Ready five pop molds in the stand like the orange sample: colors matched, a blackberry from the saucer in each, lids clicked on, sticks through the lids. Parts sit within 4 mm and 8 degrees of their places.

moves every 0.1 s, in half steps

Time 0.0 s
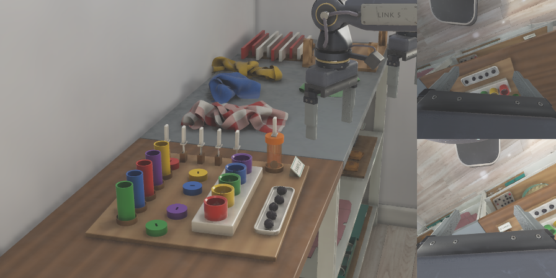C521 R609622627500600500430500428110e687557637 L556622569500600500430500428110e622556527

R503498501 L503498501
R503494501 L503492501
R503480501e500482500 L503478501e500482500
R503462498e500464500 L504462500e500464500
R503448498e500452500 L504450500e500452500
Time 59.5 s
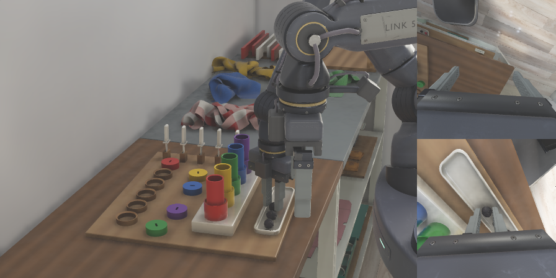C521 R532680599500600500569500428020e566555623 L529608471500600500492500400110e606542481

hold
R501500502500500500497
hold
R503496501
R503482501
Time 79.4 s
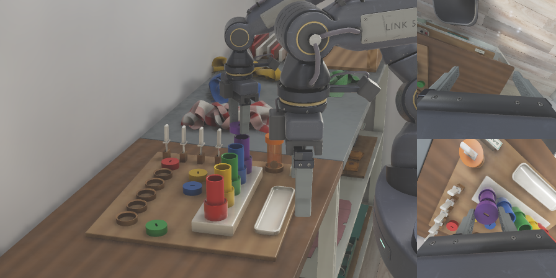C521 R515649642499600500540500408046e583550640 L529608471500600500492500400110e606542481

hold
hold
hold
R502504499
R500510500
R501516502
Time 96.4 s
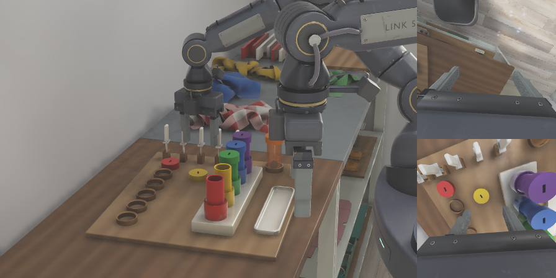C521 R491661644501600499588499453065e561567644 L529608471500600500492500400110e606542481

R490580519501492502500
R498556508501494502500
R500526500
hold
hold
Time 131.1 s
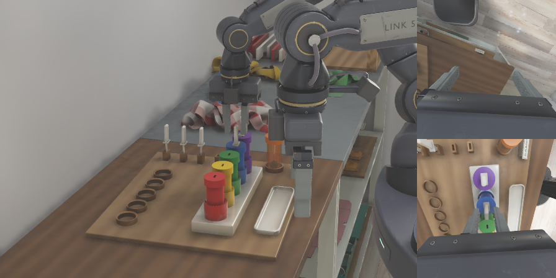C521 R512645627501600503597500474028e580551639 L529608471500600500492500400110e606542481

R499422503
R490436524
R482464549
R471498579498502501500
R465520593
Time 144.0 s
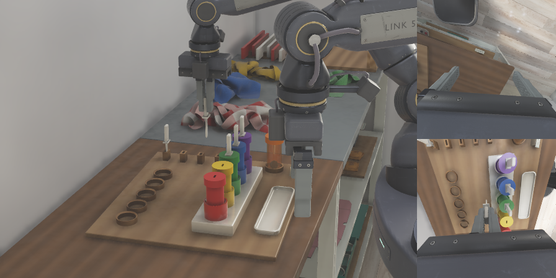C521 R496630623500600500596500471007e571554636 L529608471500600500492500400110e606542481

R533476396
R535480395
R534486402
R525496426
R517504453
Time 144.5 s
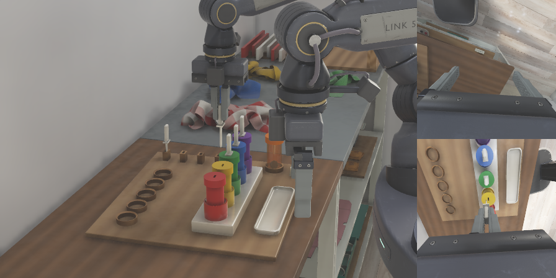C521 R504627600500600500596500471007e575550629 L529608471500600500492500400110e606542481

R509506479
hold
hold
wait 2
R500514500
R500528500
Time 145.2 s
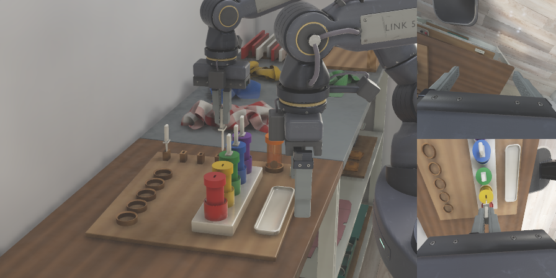C521 R504628598500600500596500471007e574550628 L529608471500600500492500400110e606542481

R500540500
R501538502
R504530502
R502520503
R501510502
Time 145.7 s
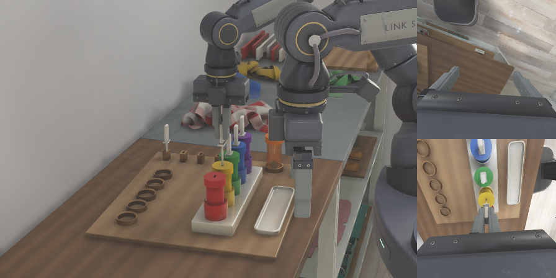C521 R504637598500600500596500471007e572552628 L529608471500600500492500400110e606542481

R503504501
hold
hold
R501514502
R501530502
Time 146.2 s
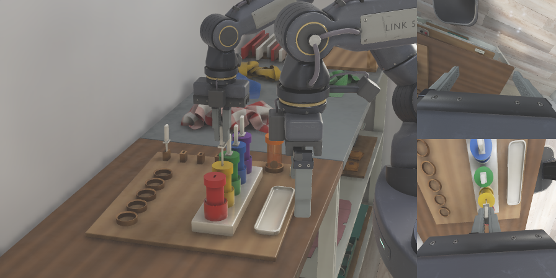C521 R504638598500600500596500471007e571552628 L529608471500600500492500400110e606542481

R503544501
R502546499
R503536501
R503526501500500500521
R503512501
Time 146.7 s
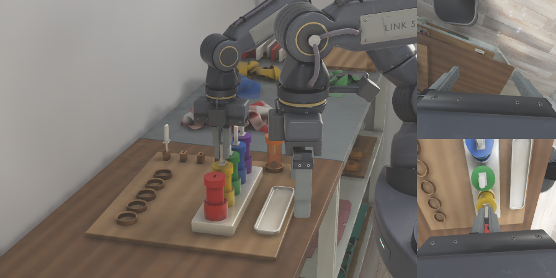C521 R504648598500600500596500471007e567554628 L529608471500600500492500400110e606542481

hold
hold
hold
hold
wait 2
R503482501500500500506
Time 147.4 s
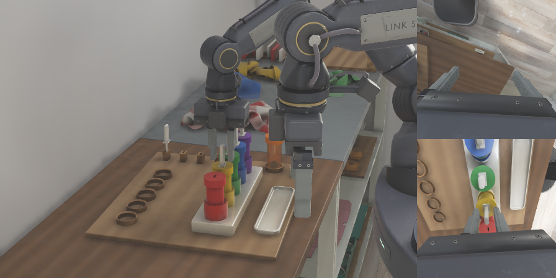C521 R504649598500600500596500471028e567555627 L529608471500600500492500400110e606542481

R503460501
R501430502501502502500
R500412504501506502500
R494420522499518503500
R485444543498530504500
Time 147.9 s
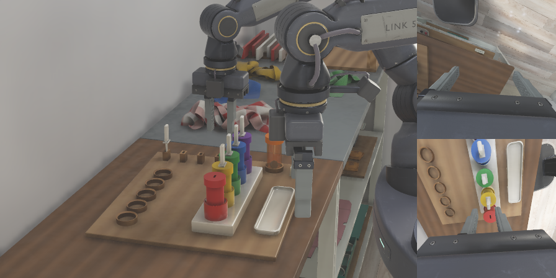C521 R503632600498600500593502463034e573551628 L529608471500600500492500400110e606542481

R476472564496538505500
R473490570496538505500
R472500576498538504500
R472506573498538505500
R473512575498538505500
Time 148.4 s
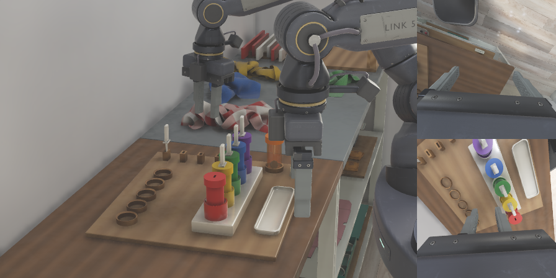C521 R495630618494600498575504434034e573552632 L529608471500600500492500400110e606542481

R473516575497538506500
R472518573497538506500
R472520573498538505500
R471520571498538505500
R473522570498538505500
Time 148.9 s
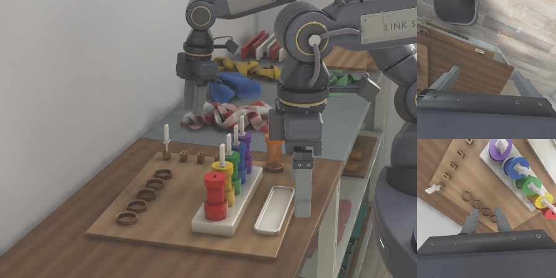C521 R487635637489599499549504413034e570555636 L529608471500600500492500400110e606542481

R474524572497538506500
R475524569497538506500
R473526570497538506500
R473528570498538505500
R473528570498538505500
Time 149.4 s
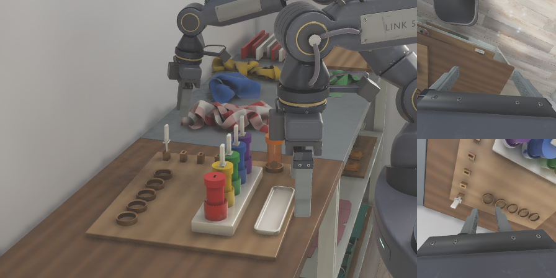C521 R480642655485599501517504401034e564562640 L529608471500600500492500400110e606542481

R475528569498538505500
R477530568497538506500
R477532568497538506500
R476536567498538505500
R476534559498534505500
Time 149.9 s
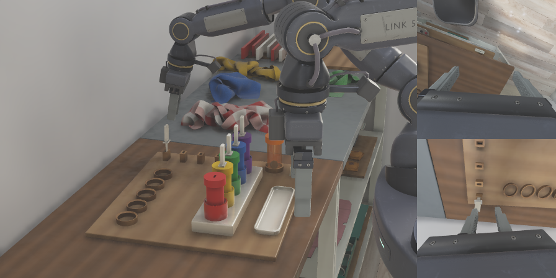C521 R473651672481598504483501401034e556572644 L529608471500600500492500400110e606542481

R483532547498528504500
R492524530499520503500
R497512511
R501502502501504502500
hold
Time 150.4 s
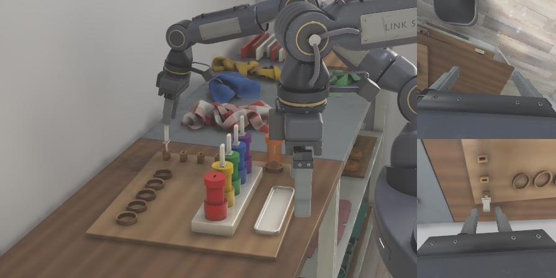C521 R470655677480598506471500404034e553578646 L529608471500600500492500400110e607542481

hold
R494516501
R487534505
R489548504
R495548503500498500476
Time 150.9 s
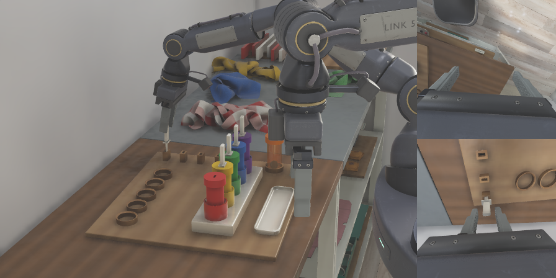C521 R468663678480598506471500404034e550582646 L529608471500600500492500400110e606542481

R500536500
R502520499
R502506499
hold
hold
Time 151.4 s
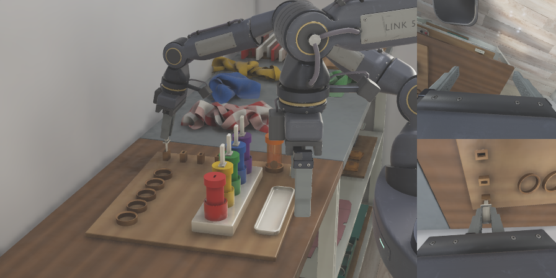C521 R468667678480598506472500404016e549584647 L529608471500600500492500400110e607542481

hold
hold
R503500501500502500495
R503500501500502500504
R503500501500500500500
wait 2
R502480499
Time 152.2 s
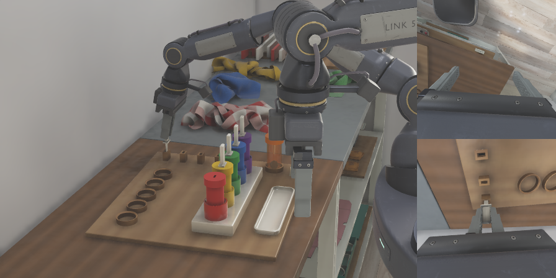C521 R468667678480598506472500404016e549585647 L529608471500600500492500400110e606542481

R503458498
R505434493
R508426482
R515426450
R526436421499500498500
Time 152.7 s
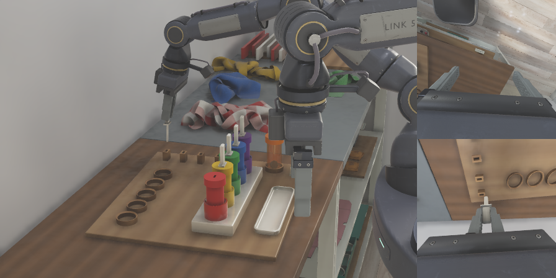C521 R470651671480598506472500404016e553576644 L529608471500600500492500400110e607542481

R533446401
R537452394
R537456392499500498500
R536462392498500497500
R535464391
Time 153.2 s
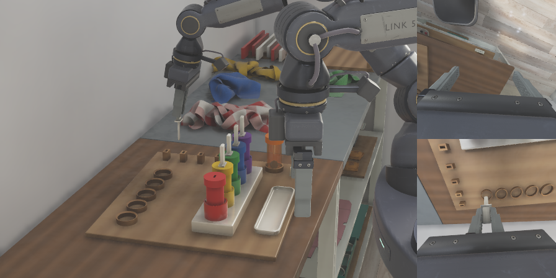C521 R479640644482598505472500404016e563559633 L529608471500600500492500400110e606542481

R536466392
R537466392501500497500
R536468390
R536470390498500497500
R538472389
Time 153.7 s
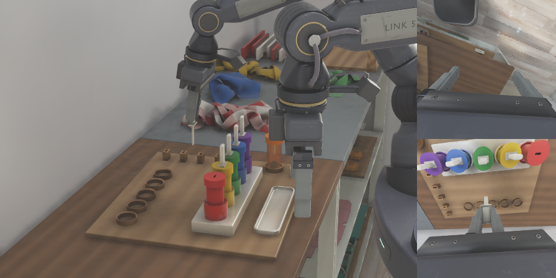C521 R488632616484599505471500404016e572551623 L529608471500600500492500400110e606542481

R537472392
R536476390499502498500
R537478387
R536484392499500498500
R528494420499500498500
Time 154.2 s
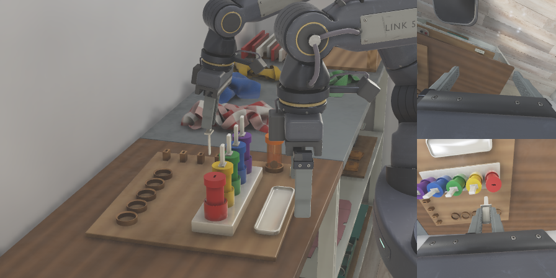C521 R496627591484599505471500404016e577547614 L529608471500600500492500400110e606542481

R521504447
R511506475499500498500
R505502493
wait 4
R502498503
hold
hold
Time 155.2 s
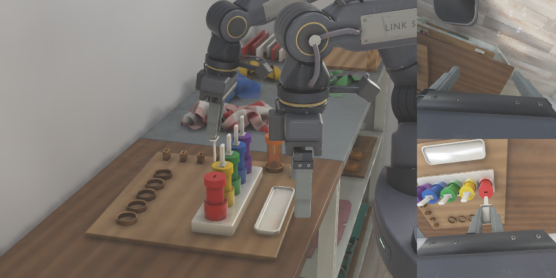C521 R499628584486599504471500404016e576547611 L529608471500600500492500400110e606542481

hold
R501514502
R501528502
R501538502
R501538502
R502532503
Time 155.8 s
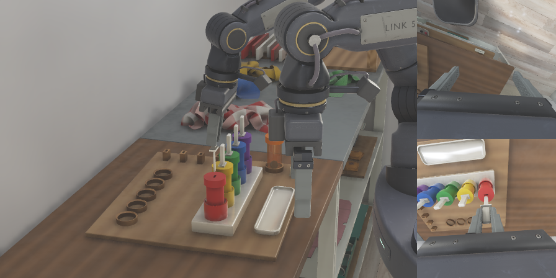C521 R499635584486599505471500404016e574548610 L529608471500600500492500400110e606542481

R504520502
R503510501
hold
hold
hold
R503514501
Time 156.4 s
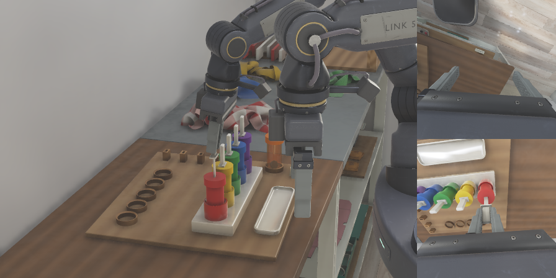C521 R499638584486599505471500404016e573548610 L529608471500600500492500400110e606542481

R503530501
R502544503
R502544503
R504538502
R503526501500500500519
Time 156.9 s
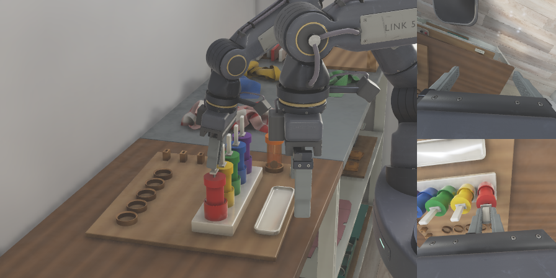C521 R499647584486599505471500404016e570550608 L529608471500600500492500400110e606542481

R503512501
hold
hold
hold
hold
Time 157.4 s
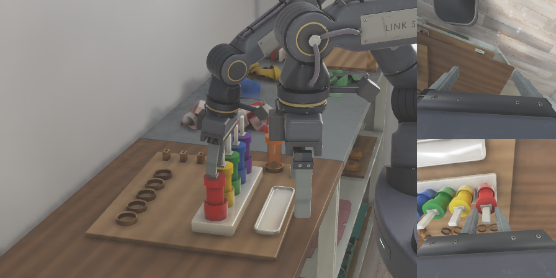C521 R499649584486599505471500404035e569551608 L529608471500600500492500400110e606542481

hold
hold
R501478502
R501456502
R503430501
R510416501500500500536
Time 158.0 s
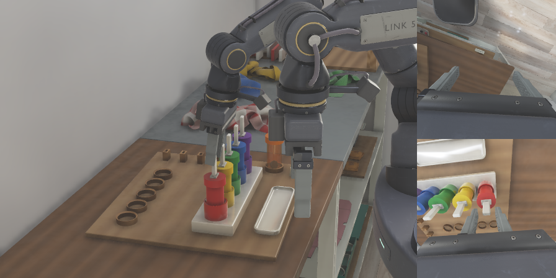C521 R499643584486599505471500404035e572549609 L529608471500600500492500400110e606542481

R532410507
R556414514
R580424519
R584440519500500500500
R568466514
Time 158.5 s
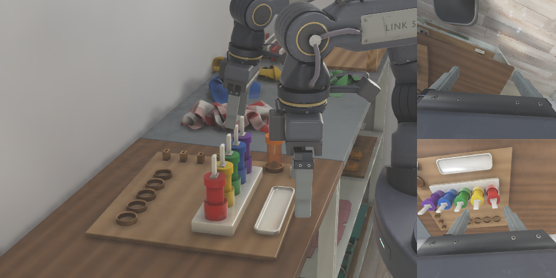C521 R512621587485599504471500404071e589542618 L529608471500600500492500400110e606542481

R545490511
R522504506
hold
hold
hold
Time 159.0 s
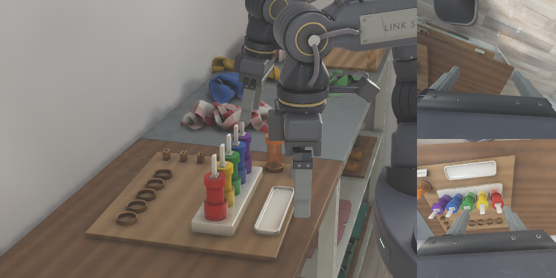C521 R518620589485599505471500404071e594541621 L529608471500600500492500400110e606542481

hold
hold
hold
hold
hold
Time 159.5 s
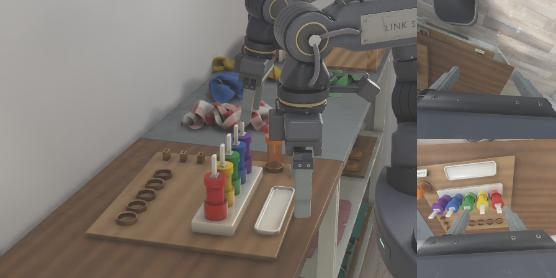C521 R518620588486599505471500404071e594541621 L529608471500600500492500400110e606542481

done
